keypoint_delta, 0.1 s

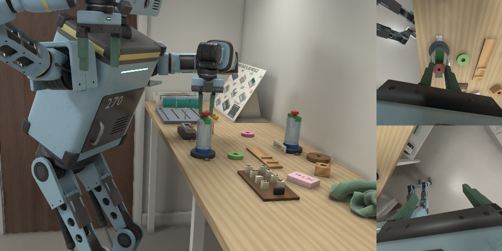R -208 102 977, 0 100 0, -42 0 -91, 110. L 79 296 1406, 0 100 0, 100 0 3, 27. Base. Camera 461, 1 24 97, 100 -5 0

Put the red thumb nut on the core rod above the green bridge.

R500500500 L499500499511500519493500485
